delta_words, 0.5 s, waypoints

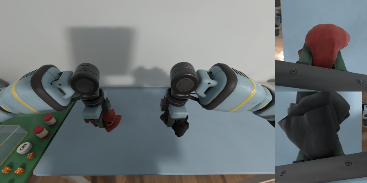R 128 367 250, 0 100 0, -2 0 -100, 24. L -144 369 247, 0 100 -1, 2 1 100, 24. Base. Head 0 40. Camera 1339, 0 64 77, 100 0 0

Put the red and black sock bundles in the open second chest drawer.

R right 0 close 2 L right 1 close 2 B492480501
